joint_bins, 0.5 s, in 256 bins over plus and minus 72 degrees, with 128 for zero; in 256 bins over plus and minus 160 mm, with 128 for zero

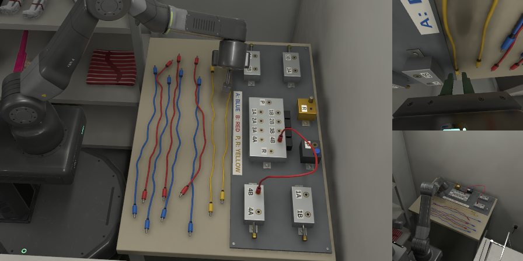R joints -14 48 64 44 64 87, 641 237 841, 2 64 -77, -100 2 0, 20. Torso joints 329. Base. Camera 584 -811 1948, -3 57 -82, 100 5 0

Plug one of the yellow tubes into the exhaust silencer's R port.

124 130 131 130 123 126 46 128 128 128 128
